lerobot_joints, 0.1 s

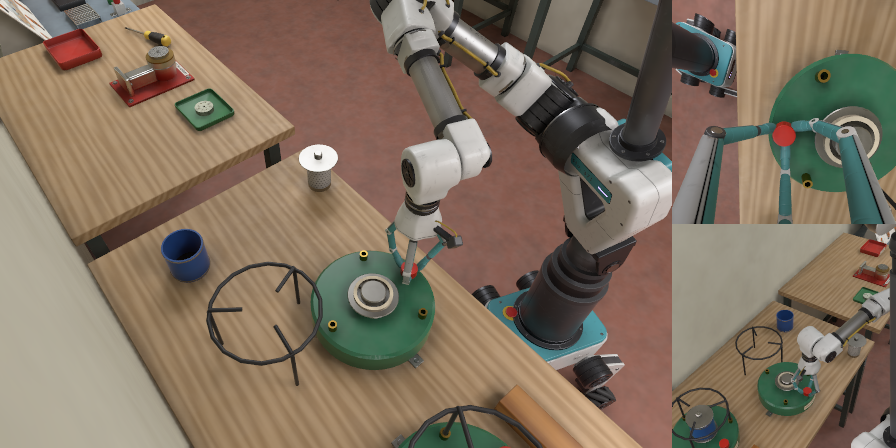R joints 144 29 -109 130 117 -72 96, 481 -26 77, 0 0 -100, 99 -10 0, 26, tips 0 -20 198, 18 8 199, -15 12 198. Torso joints 157. Base. Camera 802 475 938, -20 -60 -78, -95 32 -1
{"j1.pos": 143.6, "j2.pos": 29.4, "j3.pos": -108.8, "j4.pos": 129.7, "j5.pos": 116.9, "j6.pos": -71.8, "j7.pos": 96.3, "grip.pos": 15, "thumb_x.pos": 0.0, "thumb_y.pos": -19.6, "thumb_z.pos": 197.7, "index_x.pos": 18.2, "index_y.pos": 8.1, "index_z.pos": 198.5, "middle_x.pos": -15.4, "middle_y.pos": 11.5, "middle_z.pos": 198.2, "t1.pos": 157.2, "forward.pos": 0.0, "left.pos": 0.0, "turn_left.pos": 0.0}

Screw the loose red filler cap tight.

{"j1.pos": 143.3, "j2.pos": 29.6, "j3.pos": -108.5, "j4.pos": 129.9, "j5.pos": 116.8, "j6.pos": -72.0, "j7.pos": 94.6, "grip.pos": 7, "thumb_x.pos": 0.0, "thumb_y.pos": 5.5, "thumb_z.pos": 188.7, "index_x.pos": -21.0, "index_y.pos": -5.5, "index_z.pos": 181.5, "middle_x.pos": 13.4, "middle_y.pos": -16.0, "middle_z.pos": 181.1, "t1.pos": 157.3, "forward.pos": 0.0, "left.pos": 0.0, "turn_left.pos": 0.0}
